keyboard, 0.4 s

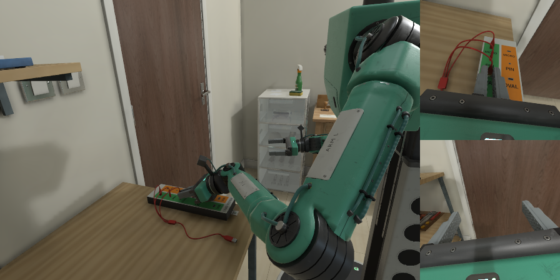R 273 494 1158, -98 7 19, 18 -11 98, 110. L -120 462 730, -83 43 36, 40 0 92, 9. Base. Camera 517, -2 35 94, 100 6 0

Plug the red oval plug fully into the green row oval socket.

L> f3 w2 x9
